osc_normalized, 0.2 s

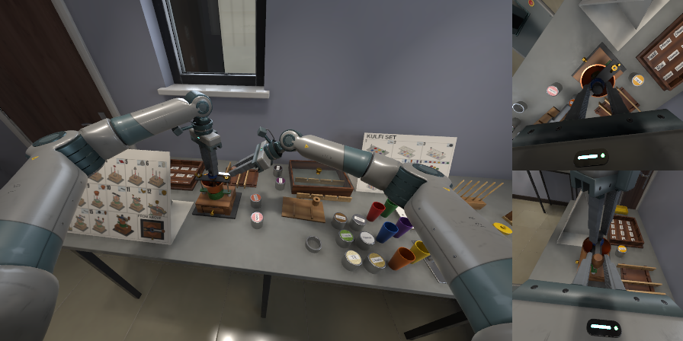R 671 153 220, 4 82 -57, 100 -5 0, 27. L 673 245 216, 0 0 -100, 61 79 0, 40. Base. Camera 143 10 641, 78 8 -62, 10 -100 0

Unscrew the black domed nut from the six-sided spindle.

[0.000, 0.000, 0.000, 0.000, 0.000, 0.000, 1.00, 0.000, 0.000, 0.000, 0.000, 0.000, 0.000, 1.00, 0.000, 0.000, 0.000]
